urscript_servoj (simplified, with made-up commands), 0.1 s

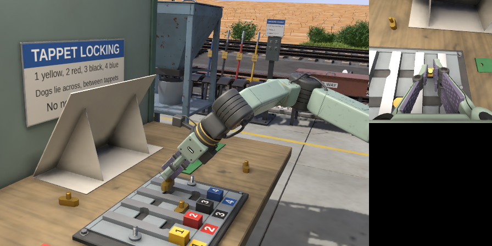R joints 38 101 -85 117 -118 86 79, 780 145 82, 63 -6 -77, 1 -100 8, 11. Torso joints 602. Base. Camera 405 890 453, 40 -87 -28, -90 -43 5
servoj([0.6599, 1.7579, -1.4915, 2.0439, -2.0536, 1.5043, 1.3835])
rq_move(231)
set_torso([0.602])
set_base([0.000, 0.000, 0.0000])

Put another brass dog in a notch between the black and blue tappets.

servoj([0.6622, 1.7552, -1.4956, 2.0459, -2.0586, 1.5017, 1.3844])
rq_move(255)
